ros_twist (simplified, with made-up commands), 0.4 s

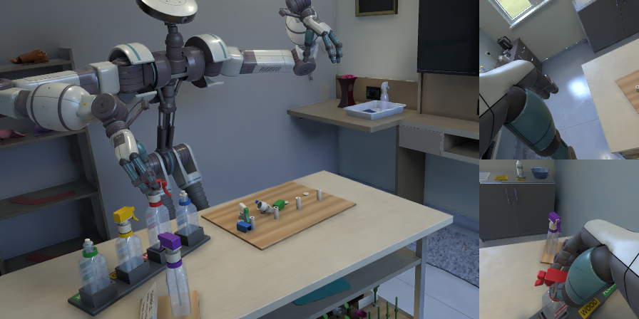R 617 -496 242, 30 31 -90, 73 -69 1, 17, tips 21 39 153, 34 76 154, 10 78 155. L 544 365 468, 0 0 -100, -100 0 0, 119, tips 21 14 152, 30 -130 154, 6 -130 154. Base. Camera 1637 -1059 656, -72 63 -31, 68 73 -9

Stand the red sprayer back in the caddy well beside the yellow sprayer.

right_twist: {linear: {x: -0.002, y: -0.001, z: -0.021}, angular: {x: 0.04, y: 0.04, z: -0.03}}
right_gripper: {position: 0.002}
right_thumb: {thumb_x: 0.000, thumb_y: 0.000, thumb_z: 0.000}
right_index: {index_x: 0.000, index_y: 0.000, index_z: 0.000}
right_middle: {middle_x: 0.000, middle_y: 0.000, middle_z: 0.000}
left_twist: {linear: {x: 0.000, y: 0.000, z: 0.000}, angular: {x: 0.00, y: 0.00, z: 0.00}}
left_gripper: {position: 0.119}
left_thumb: {thumb_x: 0.000, thumb_y: 0.000, thumb_z: 0.000}
left_index: {index_x: 0.000, index_y: 0.000, index_z: 0.000}
left_middle: {middle_x: 0.000, middle_y: 0.000, middle_z: 0.000}
cmd_vel: {linear: {x: 0.000, y: 0.000}, angular: {z: 0.000}}
